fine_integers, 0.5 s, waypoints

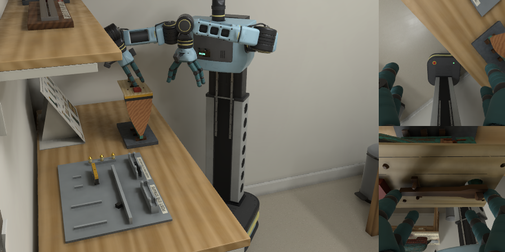R 411 -244 266, -28 31 -91, -73 -69 -1, 109, tips 18 -62 131, 19 64 131, -19 44 135, -19 -44 135. L 474 29 311, 0 0 -100, 0 -100 0, 112, tips 19 66 131, 19 -66 131, -19 -66 131, -19 66 131. Base. Camera 1890 705 822, -83 -39 -41, -42 91 -1
41065,-24449,26599,-26708,11446,5813,10935,1830,-6184,13104,1857,6371,13062,-1857,4376,13519,-1857,-4360,13517,47399,2858,31053,-31397,-4,35,11170,1857,6611,13104,1857,-6612,13102,-1857,-6612,13102,-1857,6615,13101,0,0,0

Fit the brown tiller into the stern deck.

41137,-24423,26513,-26713,11445,5805,11170,1824,-7014,12883,1857,7175,12825,-1857,5627,13427,-1857,-5612,13425,47400,2878,31051,-31388,-4,14,11170,1857,6611,13104,1857,-6612,13102,-1857,-6612,13102,-1857,6615,13101,-14,-12,0
